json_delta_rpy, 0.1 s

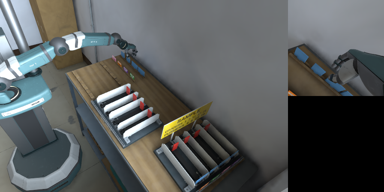R 44 819 97, 0 12 -99, 0 99 12, 22, tips 15 28 125, 24 65 126, 7 65 125. Base. Camera 1056 103 948, -53 46 -72, 60 80 7

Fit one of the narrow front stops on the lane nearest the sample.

{"arm": {"position": {"x": -0.3, "y": 0.0, "z": 0.1}}, "base": {"forward": -16.9, "left": 0.0, "turn_left": 0.0}}
